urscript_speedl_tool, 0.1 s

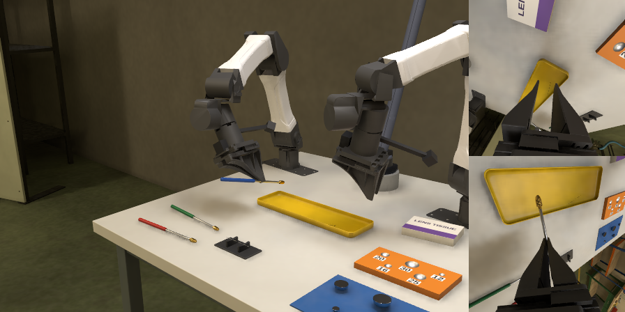R 50 407 1196, 35 86 -38, 62 -52 -59, 4. L 285 399 1051, -12 96 27, -55 16 -82, 27. Camera 498, -1 28 96, 100 4 0

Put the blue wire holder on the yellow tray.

speedl(in_tool([0.028, 0.034, 0.032, 0.50, 0.35, -1.06]), a=5) # right
rq_move(255) # right
speedl(in_tool([0.158, 0.032, -0.112, -0.20, -0.18, 0.02]), a=5) # left
rq_move(162) # left
